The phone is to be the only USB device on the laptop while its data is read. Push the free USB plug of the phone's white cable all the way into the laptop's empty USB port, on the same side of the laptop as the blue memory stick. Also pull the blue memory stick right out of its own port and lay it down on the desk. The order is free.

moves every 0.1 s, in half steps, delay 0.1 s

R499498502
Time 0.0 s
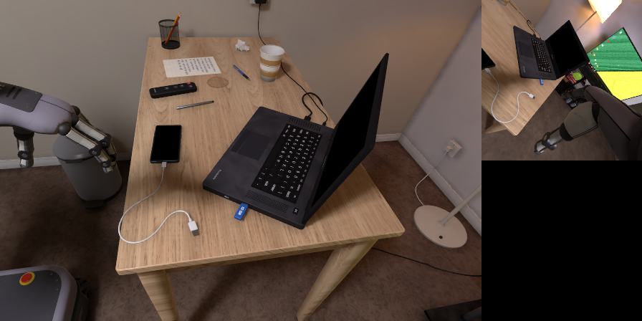C544 R450564314500600500599500517081t513490603i518589604m503590605r489590602e372497264

Rm500499500
Ri498500500m500484499r500491501
Ri496500500m500463488r500464495
Ri496500500m501452468r502446473
Ri497500500m502463463r502455456
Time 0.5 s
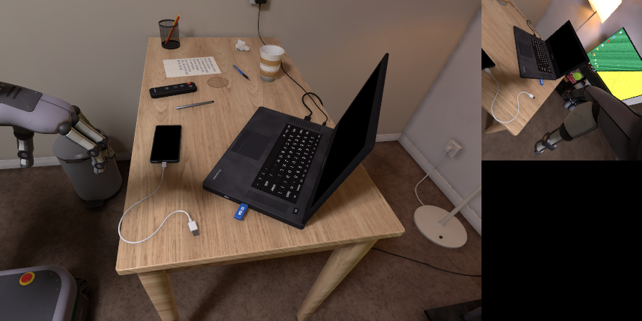C544 R450564314500600500599500517074t513490603i515589604m503564600r489568602e372497264

Rm502482471r502478459
Rm501495487r501496477
Rm500498494
Rm500500496r500500497
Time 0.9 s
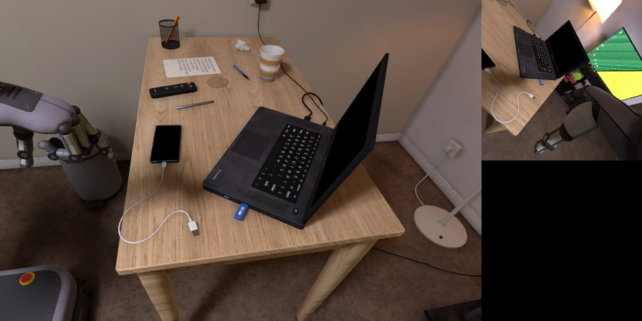C544 R450564314500600500599500517061t513490603i513589604m505537566r491534558e372497264

R499504502
R499512502e500512500
R499528502e500528500
R499542502e500544500
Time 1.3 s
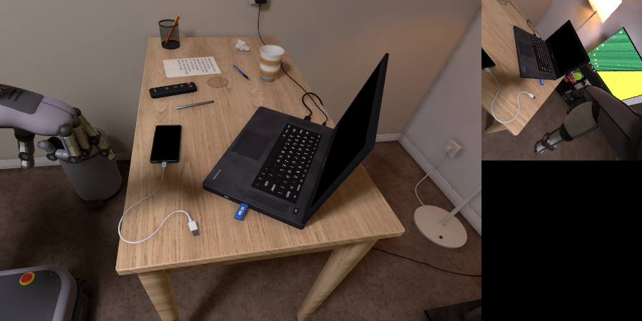C544 R450565314500600500599500517061t513489603i513589604m505537563r491534556e372497264

R499556502e501552503
R499564502e501556503
R497566501e501556503
R497558501e500556500
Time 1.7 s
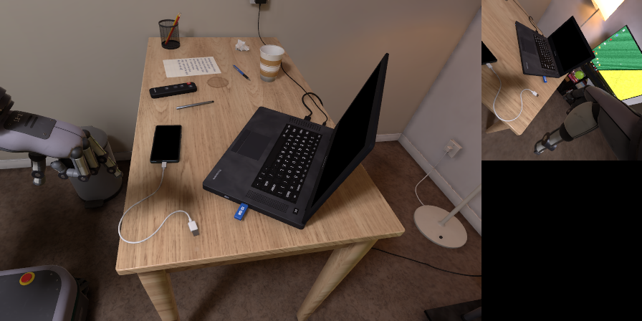C544 R450574314500600500599500517061t513489603i513589604m505537563r491534555e372505264

R497554501e500556500
R499552502e500556500
R499554502e500556500
R499554502e500556500
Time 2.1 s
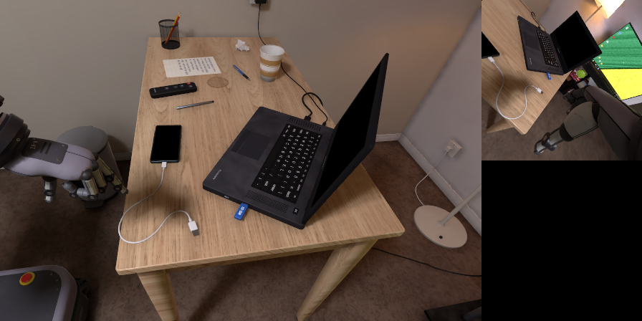C544 R450583314500600500599500517061t513489603i513589604m505537563r491534555e372514264

R499554502e500556500
R499554502e500556500
R499554502e500556500
R499554502e500556500
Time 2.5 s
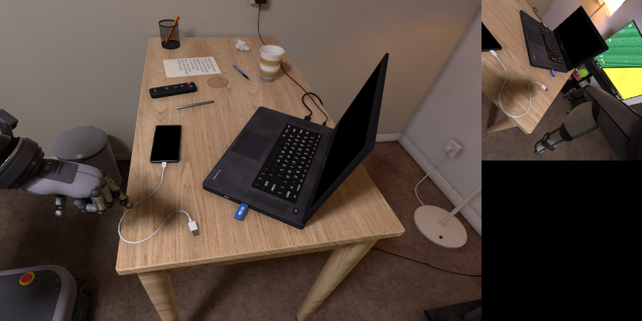C544 R450592314500600500599500517061t513489603i513589604m505537563r491534555e372523264

R499552502e500556500
R499546502e499556497
R499536502e498550496
Re498532496
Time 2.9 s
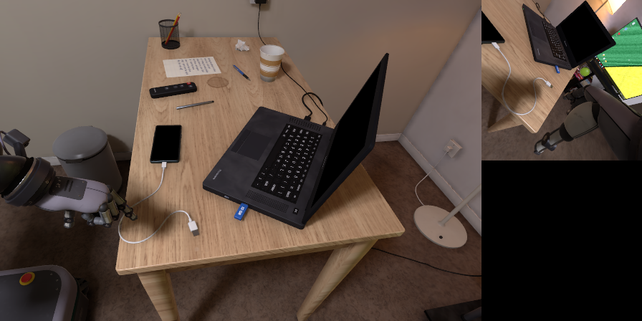C544 R450601314500600500599500517061t513489603i513589604m505537563r491534555e372531264

hold
hold
hold
hold
R509504505505502499500t500508501i500492501
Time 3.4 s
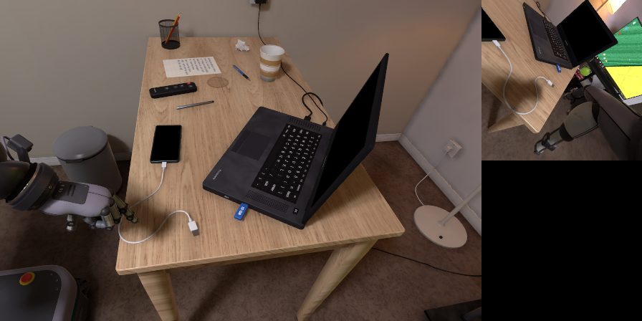C544 R450602314500600500599500517061t513489603i513589604m505537563r491534555e372535264

R521506508511506497500t500512501i500489501
R543510514521512496500t500513501i500487501
R563514519530518492500t500512500i500487500
R586518527540524491500t500512500i500487500
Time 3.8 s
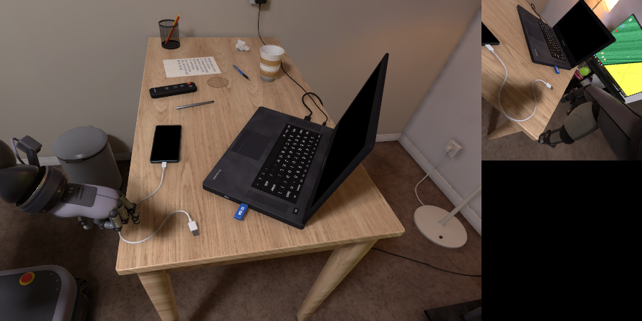C544 R454603316501600507599498513043t513501605i513577605m505537563r491534555e373536264

R602522532548528489500t500504500i500497500
R612526534554530487500t500511499i500490499m500500499r500500499
R614530535555530486500t500502500i500497500m500500499r501500500
R616534536557530485500t500503500i500496500m500499500r501500500
